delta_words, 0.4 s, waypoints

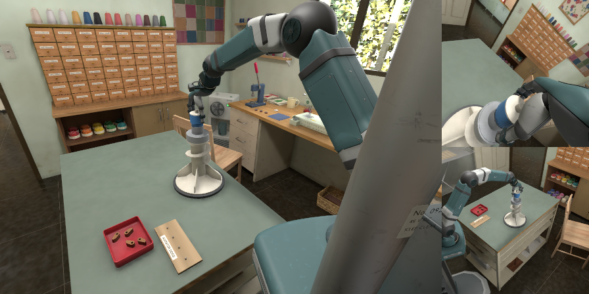R -91 308 850, 0 100 0, -53 0 85, 78, tips 15 0 124, 22 93 125, 4 93 126. Base. Camera 635, 1 46 89, 100 -2 0

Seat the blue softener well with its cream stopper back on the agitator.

R up 49 tipaway 0t500500500i500500500m500500500 B500500500
